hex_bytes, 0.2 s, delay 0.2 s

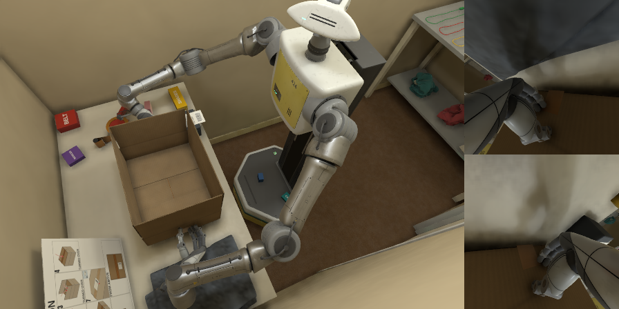R -322 1021 649, 39 2 -92, 61 74 28, 39, tips 14 24 134, 25 78 135, 6 79 135, -11 80 132. L -152 1020 239, -37 2 93, -63 -74 -23, 40, tips 14 -23 134, 25 -79 135, 6 -79 135, -11 -80 132. Base. Camera 1886, 2 87 49, 100 -2 0

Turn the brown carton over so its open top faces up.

80E8158068008008009708008008008008008008008008008008008008097F47FE800800800946800800800800800800800800800800800800800800800
